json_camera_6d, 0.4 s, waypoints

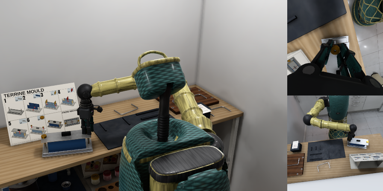R -308 190 1831, -2 91 42, -20 41 -89, 25. Base. Camera 1073, 1 -90 -43
{"arm": {"position": [-0.308, 0.190, 1.831], "rotation": [0.979, 0.101, -0.176, -0.202, 0.413, -0.888], "gripper": 0.025}, "base": [0.000, 0.000, 0.000]}

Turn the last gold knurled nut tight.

{"arm": {"position": [-0.308, 0.189, 1.831], "rotation": [0.808, 0.264, -0.526, -0.588, 0.334, -0.736], "gripper": 0.017}, "base": [0.000, 0.000, 0.000]}
